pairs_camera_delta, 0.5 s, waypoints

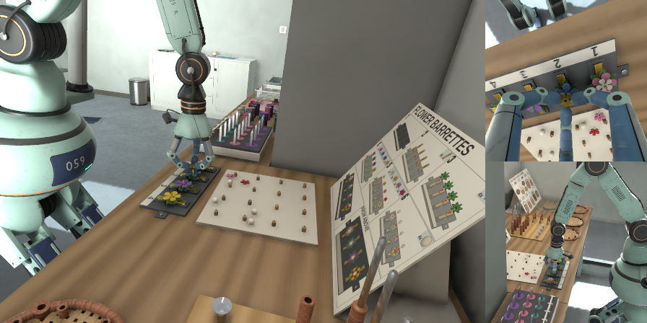R -131 14 777, -7 91 41, 87 -14 46, 17, tips 0 -18 133, 15 8 133, -13 7 132. Base. Camera 383, 8 -91 -41

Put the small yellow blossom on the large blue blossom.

position x=+3 y=+7 z=+2 grip=-15 thumb thumb_x=+0 thumb_y=+4 thumb_z=-3 index index_x=-4 index_y=-5 index_z=-3 middle middle_x=+1 middle_y=-1 middle_z=-1
